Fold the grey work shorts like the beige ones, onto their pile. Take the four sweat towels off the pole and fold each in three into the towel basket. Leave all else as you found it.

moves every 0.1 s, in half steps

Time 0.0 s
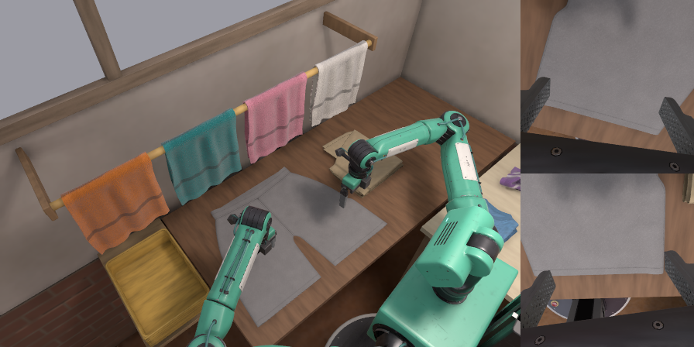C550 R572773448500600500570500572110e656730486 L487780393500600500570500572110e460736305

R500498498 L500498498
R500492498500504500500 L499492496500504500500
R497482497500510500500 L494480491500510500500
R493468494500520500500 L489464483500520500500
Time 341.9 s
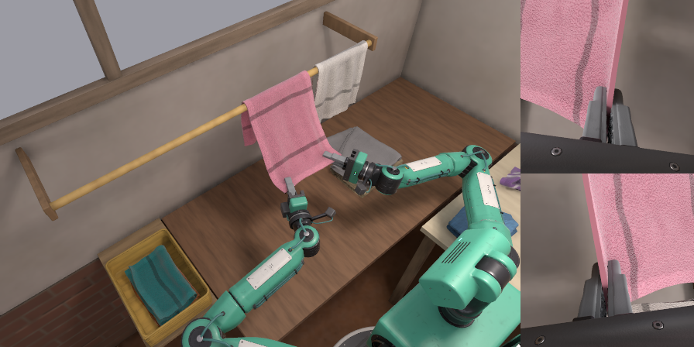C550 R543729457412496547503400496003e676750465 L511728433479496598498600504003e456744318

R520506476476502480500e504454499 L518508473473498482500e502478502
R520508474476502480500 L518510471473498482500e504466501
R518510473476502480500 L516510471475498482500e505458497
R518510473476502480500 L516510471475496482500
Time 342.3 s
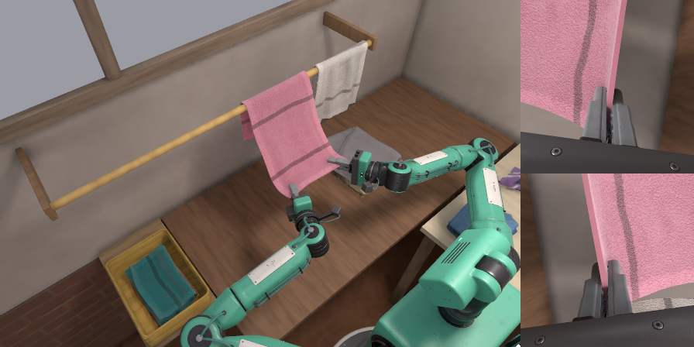C550 R547731451413517547489402514003e677742464 L515730427478517596511598485003e456736317

R518514473476502479500 L516514471473496482500
R518514473476502479500 L516514473473498482500
R518516471474504480500 L516516471473498482500
R518516471474504480500 L515516470473496482500
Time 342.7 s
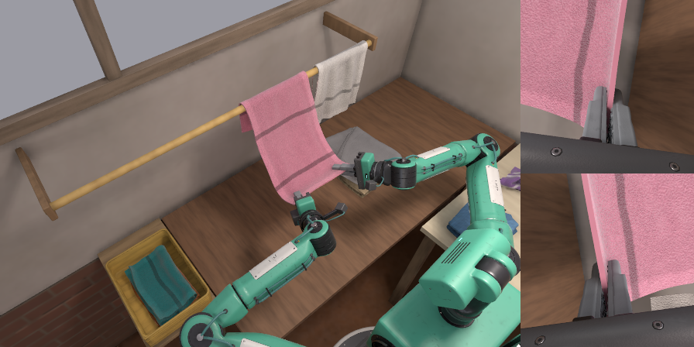C550 R551734446418537543475409532003e676736464 L519734421480537591524592468003e457731318

R518516473477502481500 L514518472475496482500
R515512479481502484500 L513514476481498486500
R510510484486502489500 L508508481486498491500
R506504491491500494500 L504504489491498494500
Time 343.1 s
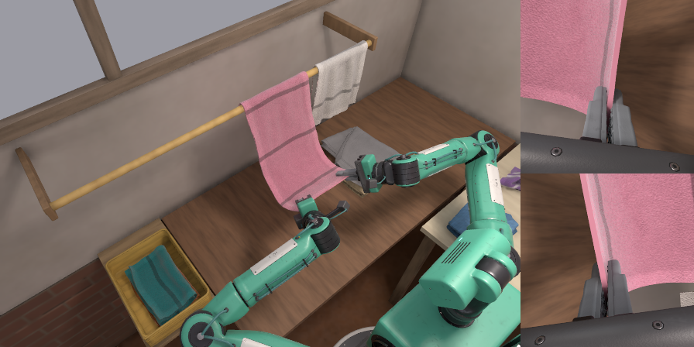C550 R554737441424552538466417545003e674733464 L521737417483552584534583456003e458729318

R503500497497500497500
hold
hold
hold
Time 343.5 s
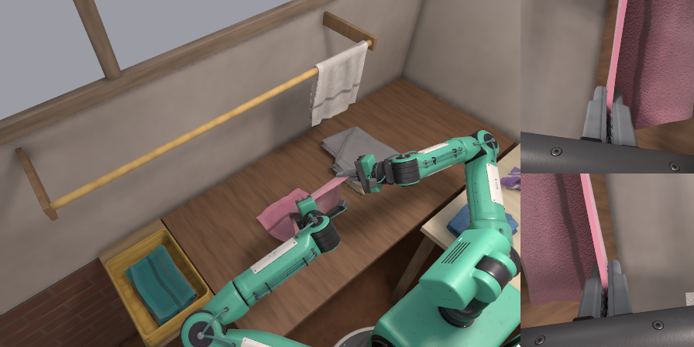C550 R554738441424554537465419546003e673733464 L522737416484553583535582454003e458729319

hold
hold
hold
hold
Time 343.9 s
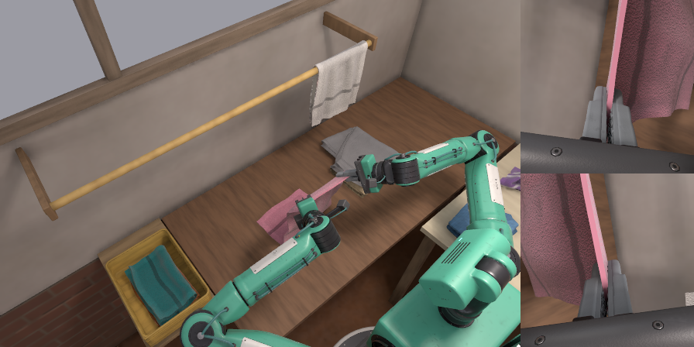C550 R554738441424554537465418546003e673733464 L522737417484553583535582454003e458729319

hold
hold
hold
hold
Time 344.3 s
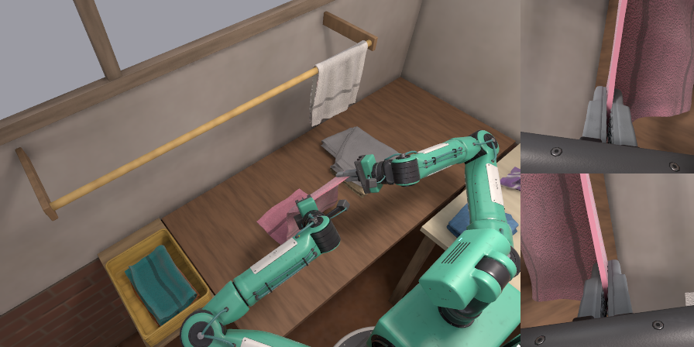C550 R554738441424554537465418546003e673733464 L522737417484553583535582454003e458729319

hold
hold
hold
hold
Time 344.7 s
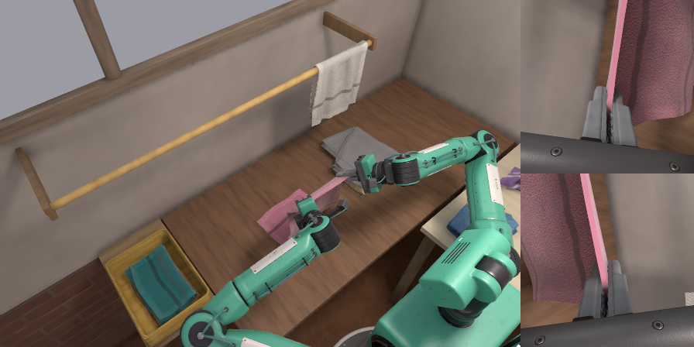C550 R554738441424554537465418546003e673733464 L522737417484553583535582454003e458729319

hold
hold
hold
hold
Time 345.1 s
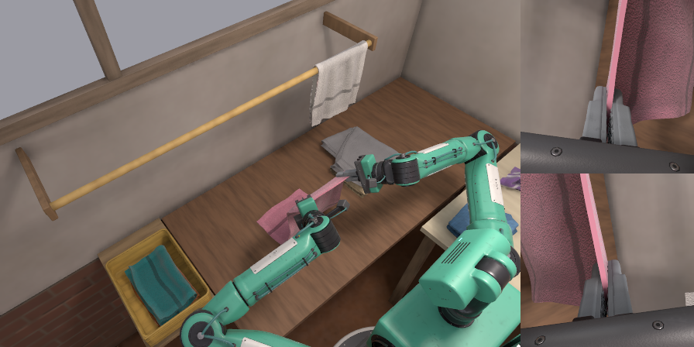C550 R554738441424554537465418546003e673733464 L522737417484553583535582454003e458729319

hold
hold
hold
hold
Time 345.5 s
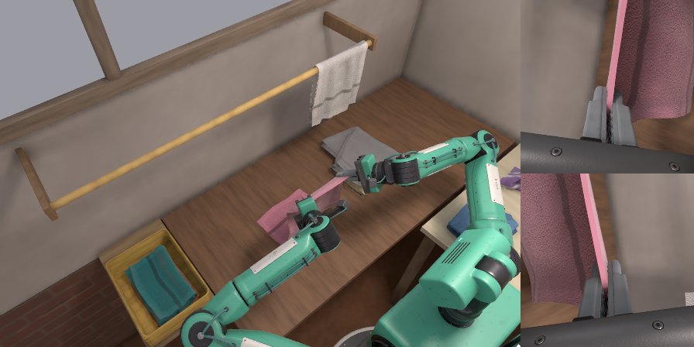C550 R554738441424554537465418546003e673733464 L522737417484553583535582454003e458729319

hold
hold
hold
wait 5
R506500491497502495500 L504500493494498499500
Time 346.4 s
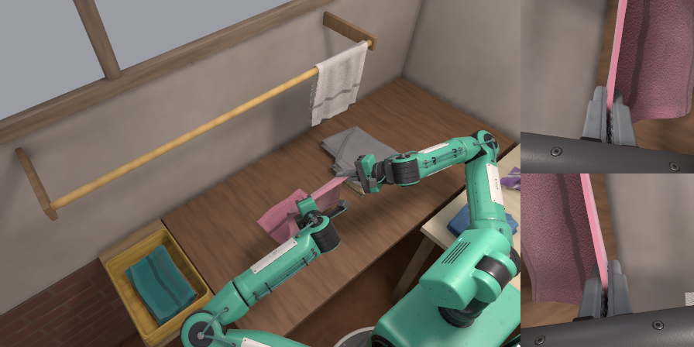C550 R554738441425554537465419546003e673733464 L522738416484554583535582454003e458729319

R512500484494504491500 L509502486489498496500
R517502477489506485500 L517504477481496494500
R520506472486508481500 L521506470477492491500
R523508468484508478500 L523508468475490491500
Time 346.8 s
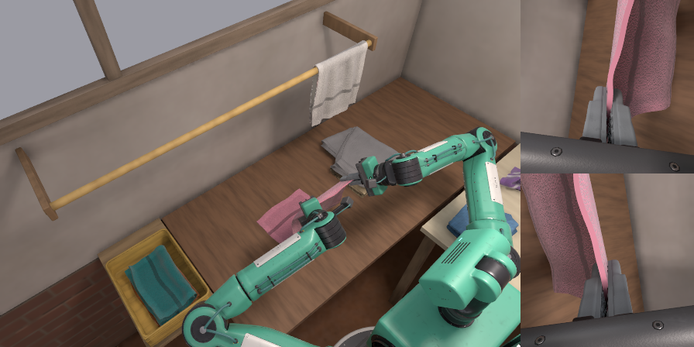C550 R558739436433565536458427554003e670729464 L525739412484565574541573445003e459725321

R522510466484508478500 L523510468473492490500
R522510466482508478500 L523512468473492492500e512474519
R524512466482508478500 L524512466473494492500
R524514466485506476500 L524514466473494492500
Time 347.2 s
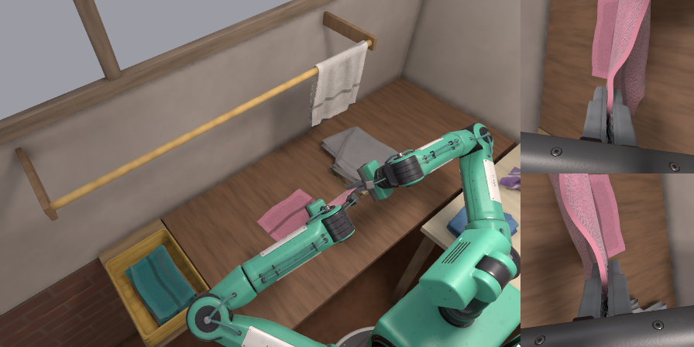C550 R563742430446579531451441565003e665724464 L530741405485579560548559435003e462720325

R524516466487506477500 L524518466473494492500
R524520466485506476500e478482497 L524520466473494492500
R525522469485506476500 L524522466473494492500
R520518472488504481500 L520518472479496493500
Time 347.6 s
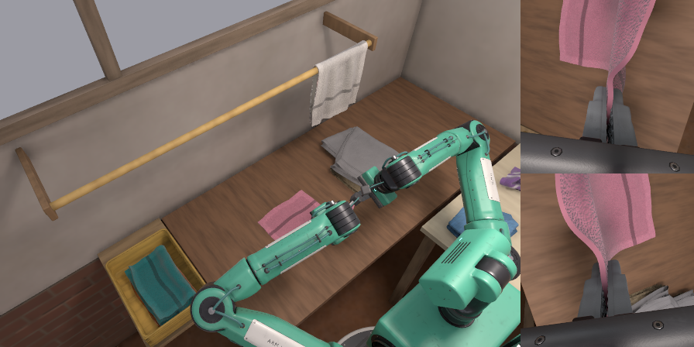C550 R567746423462589524446457572003e661721463 L535746399488589543554542427003e464718330

R515514479491502486500 L515514479485496495500
R509508488496502491500 L507506487490498498500
hold
hold
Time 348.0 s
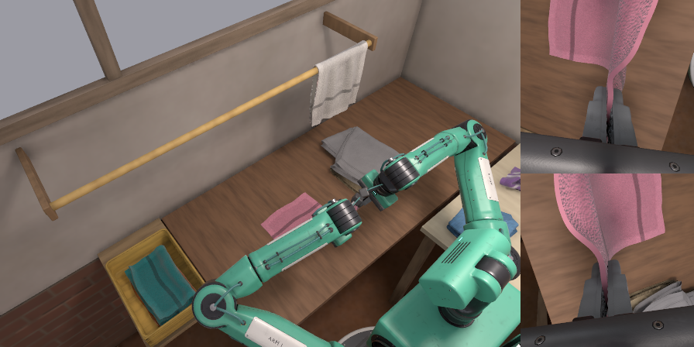C550 R569748421466592522444462574003e659720463 L536748397489592538556537426003e465718331

hold
hold
hold
hold
hold
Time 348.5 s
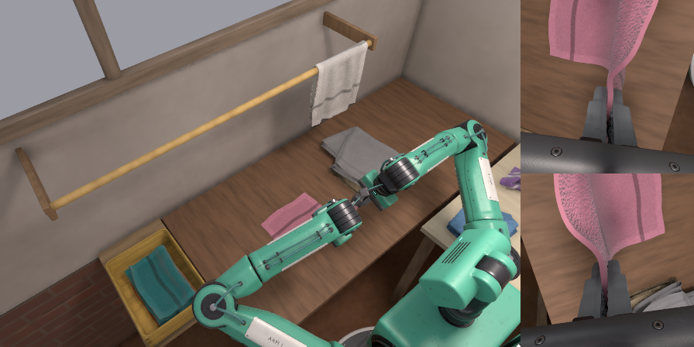C550 R569748421466592522444462574003e659720463 L536748397489592538556538426003e465718331

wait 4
L502500498
R505508495497500497500 L505508495497498497500
R508520491493500496500 L510520490495498495500
R513532486491498494500 L517534485491500494500
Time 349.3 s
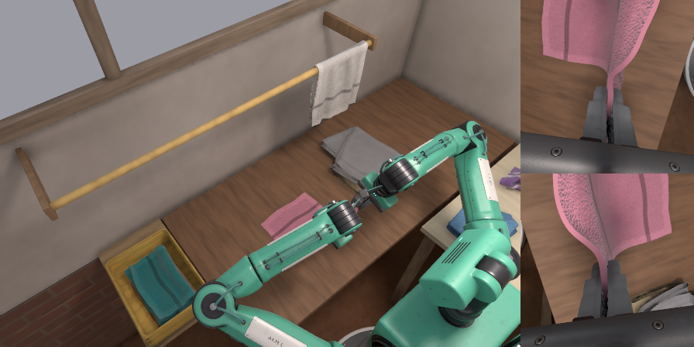C550 R570751420468593519444465575003e659721464 L538751396490593536557535426003e465719332

R518542483488498491500 L520542482488500491500
R518546483486498489500 L520546482488498489500
R515546487486498489500 L520548484488498489500
R513548488488498489500 L517546487488498491500
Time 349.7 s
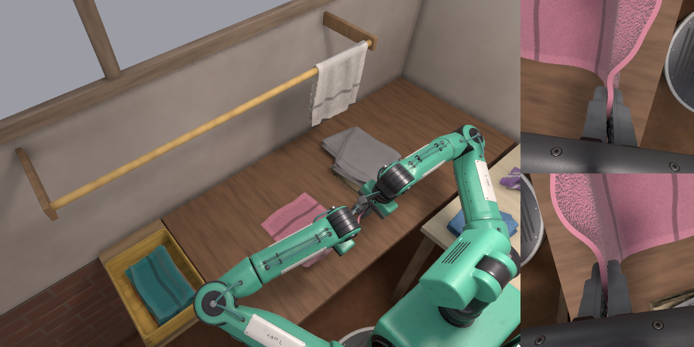C550 R573761418475596509440477577003e660727465 L542761393497596527560524423003e465725335

R512548490488498491500 L514546491486498491500
R512548492484500488500 L512548492484498488500
R512550492483500486500e505530505 L510552492483500486500e493540503
R509552494483500486500e503530505 L509552494483500484500e496542501
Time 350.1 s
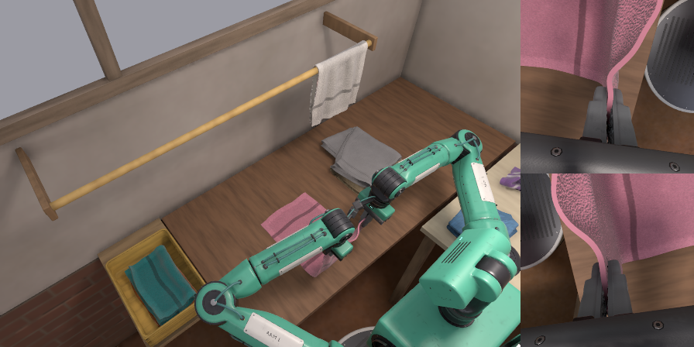C550 R575772416483599498438491578003e661734466 L544772392505599516562509422003e464732337

R508552493483500486500e501534504 L509550494483500484500e494544501
R509550496481500486500 L509548496481500486500
R509546498481500486500 L507546495481500486500
R504542501483500486500 L504542501483500486500
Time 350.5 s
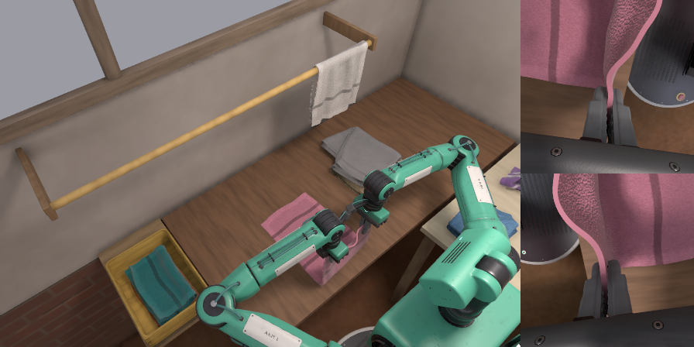C550 R577782416493599485438508578003e662741467 L546782391516599502562492422003e463741337

R496538507483500484500 L498538508483500486500
R488534516483500484500 L488534516483500486500
R482532525484498486500 L482532525482500488500
R478530528484498486500 L477528530482500488500
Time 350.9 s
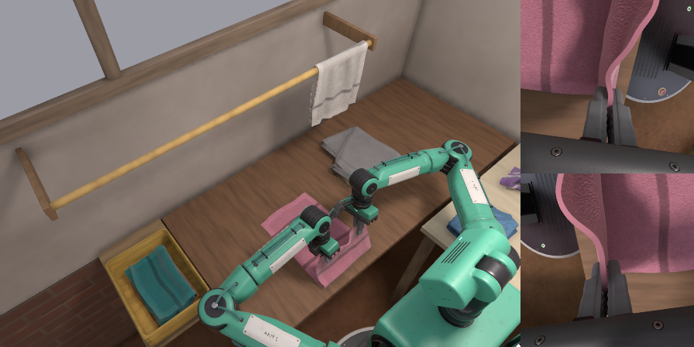C550 R574790420504596473439524576003e659747467 L543790396525596489560476424003e463749338

R475528531485500485500 L475528531482500488500
R475526531484500486500 L475526529484500488500
R477524530486500489500 L477524530484500488500
R477522530486500489500e467512499 L477522532486500489500
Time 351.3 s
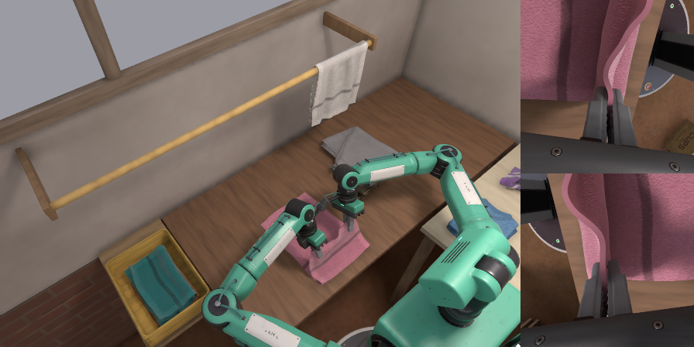C550 R569796427514591462443539572003e653752468 L538796403534591478557461428003e465755341

R475520529486500489500 L477520530486500491500
R475520529488500489500 L475520529488500491500
R477522530488500489500 L475520529488500489500
R478524528488500489500 L477524530488500489500e514516519
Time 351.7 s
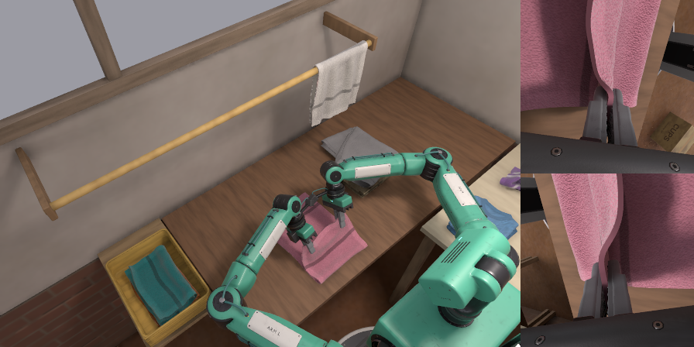C550 R563800434521586453446550568003e646755467 L532801409541586469554450432003e467760344

R476526526490500492500 L478526528490500492500
R479532524493500494500 L478530526491500494500
R481534523495500495500 L481534521495500497500
R486530516 L489530514497500497500
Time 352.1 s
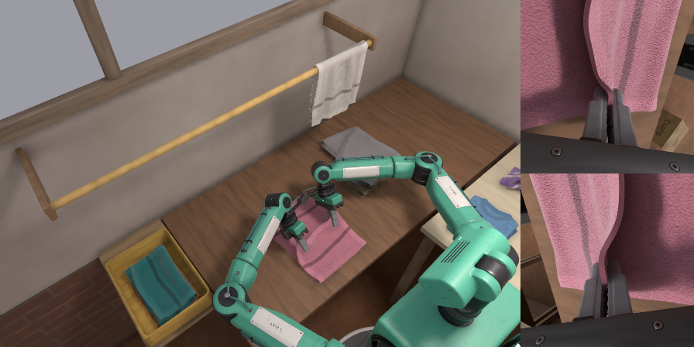C550 R559808439525582448449557564003e639759466 L528808415545582464551444435003e470763348

R492522509498500498500 L492522509
R497510503 L497510503498500500500
L500502500
hold
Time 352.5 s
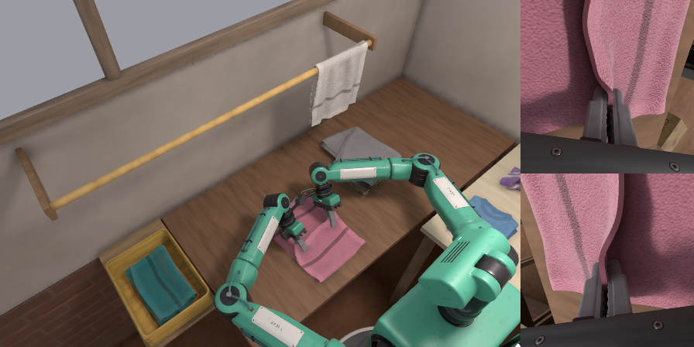C550 R558810440526581448449557564003e637761466 L527810416545581463551443436003e471765349

hold
R502498498498500500521 L500498498500500500521
hold
R502498498
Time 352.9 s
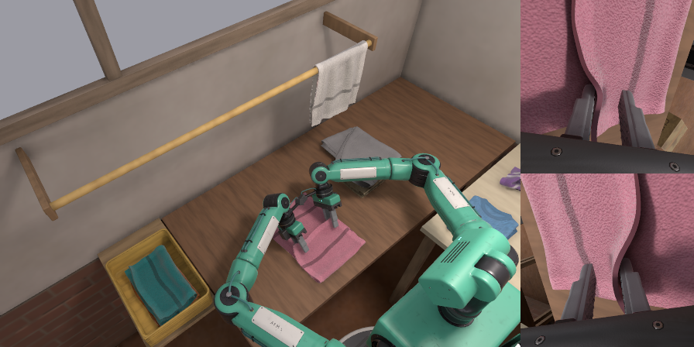C550 R558810440526581447449558564024e637761466 L527810416545581463551443436024e471765349

R502496500 L498496500500502500500
R499486506 L495488503
R496476511 L491478506
R493472513 L488472510
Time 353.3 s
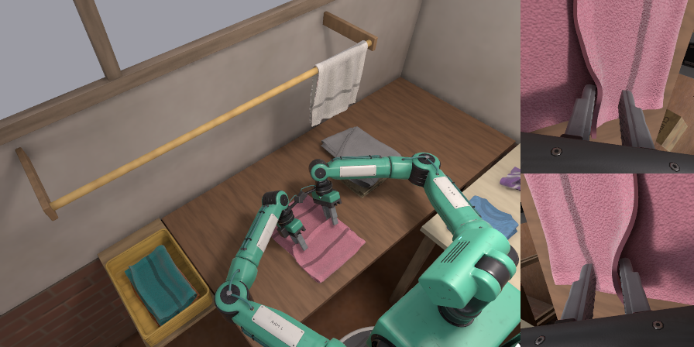C550 R558807442526581447449558564024e637760466 L526807417545581463550443436024e472764350

R493474515 L486472509
R493474515e488482499 L486472509
R493474515 L488474510
R496482507
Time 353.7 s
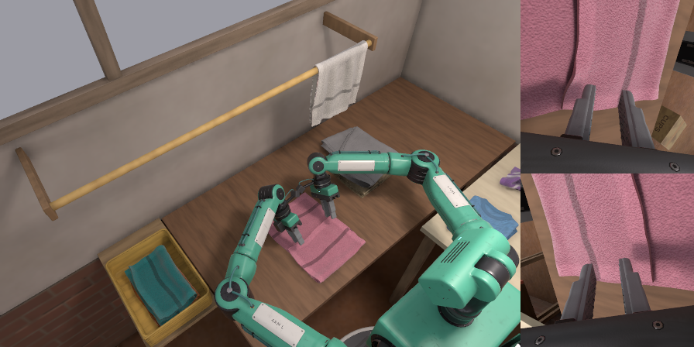C550 R556802446526581447449558564024e635756466 L523802420545581463550443435024e472761351

L498494500
R500498498 L500498498
hold
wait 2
R497490503505500503503 L497490503505500503503
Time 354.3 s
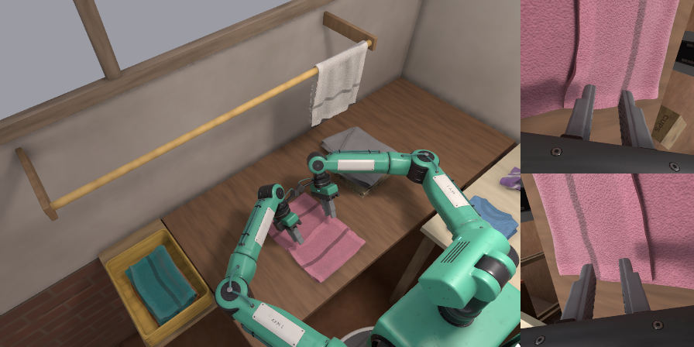C550 R556802446526581447449558564024e635756466 L522802420544581463551443435024e472760351

R494480511511500506506 L492480509509500508506e499476504
R488468518516500510500 L485468513514500513500
R485462523522498513504 L480462518519500518504
R482462525524498513500 L477462522521502519500
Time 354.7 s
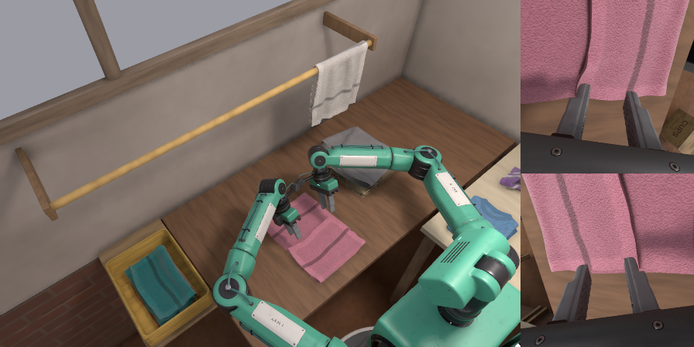C550 R553795450519589459444544570034e635751466 L519795423535589472556456429034e471754351

R482464527526498514504 L475464521521502519504
R482468527523500515500 L475468523519500518500
R480468528523500515500 L475468523521500519500
R482472529523500515500e500474500 L477472524521500519500
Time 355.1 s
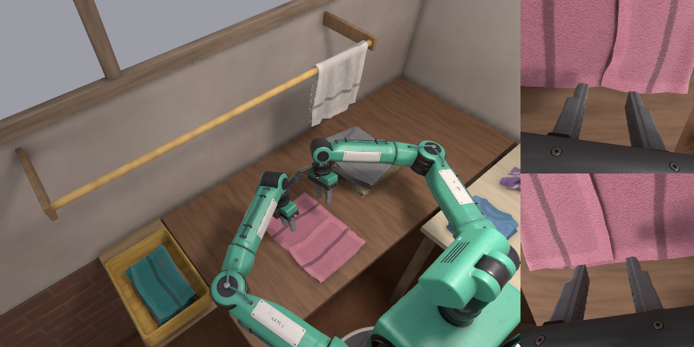C550 R549789456510596475440526576038e636746466 L513789429522596486560475424038e470747350

R479472530523500517505e506470499 L474472525523500519506
R481474531523500517500e508476500 L474474525523500519500
R481476531523500515500e506486499 L474476525521500519500
R482478525520500512500 L477480522517500514500
